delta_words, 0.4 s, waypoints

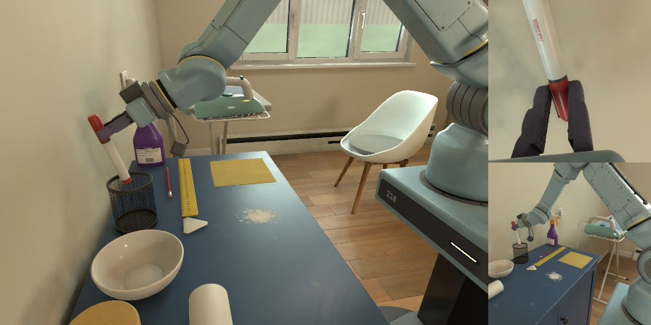R -235 154 476, -84 48 -27, 30 -1 -95, 19. Camera 352, 0 41 91, 100 0 0

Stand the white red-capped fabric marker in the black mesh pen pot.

R right 10 down 76 away 4 tipaway 0 close 19
